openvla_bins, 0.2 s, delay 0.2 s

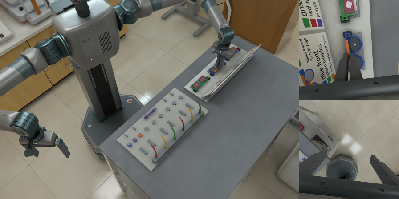R -419 233 1158, 7 57 82, -100 -1 9, 128. L 433 -205 1680, 7 58 82, -72 -54 44, 6. Base. Camera 1316, -7 -58 -81

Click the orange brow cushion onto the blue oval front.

128 128 128 128 128 128 255 128 130 130 128 128 128 1 128 128 128
